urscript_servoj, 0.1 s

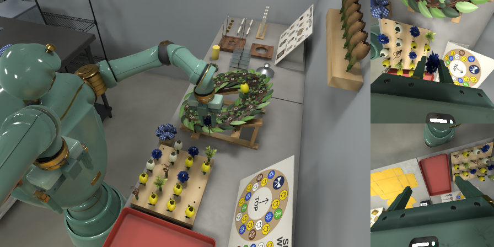R joints 134 42 -79 116 -99 138 -149, 308 -165 432, 0 0 -100, 0 100 0, 110. L joints 106 47 -81 95 135 -124 2, 523 258 296, 15 0 -99, 99 1 15, 30. Torso joints 353. Base. Camera 662 -338 971, -24 62 -75, 94 35 -1
servoj([2.3317, 0.7320, -1.3763, 2.0160, -1.7364, 2.4011, -2.5964]) # right
rq_move(0) # right
servoj([1.8500, 0.8167, -1.4138, 1.6505, 2.3501, -2.1586, 0.0284]) # left
rq_move(184) # left
set_torso([0.353])
set_base([0.000, 0.000, 0.0000])

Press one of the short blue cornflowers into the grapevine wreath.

servoj([2.3323, 0.7311, -1.3768, 2.0157, -1.7369, 2.4015, -2.5965]) # right
servoj([1.8905, 0.9073, -1.3859, 1.6769, 2.3593, -2.1899, -0.0199]) # left
rq_move(190) # left
set_base([0.000, 0.000, -0.0001])
